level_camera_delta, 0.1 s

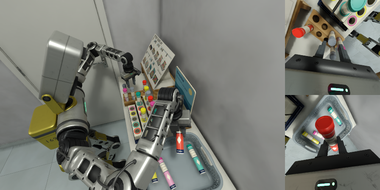R 119 507 266, 27 95 -15, 92 -30 -24, 28. L -127 592 711, 0 100 -1, -76 0 -65, 41. Base. Camera 791, -5 70 71, 100 8 0

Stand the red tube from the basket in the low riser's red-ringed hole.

R468485553518515489472 L499501502500500500500
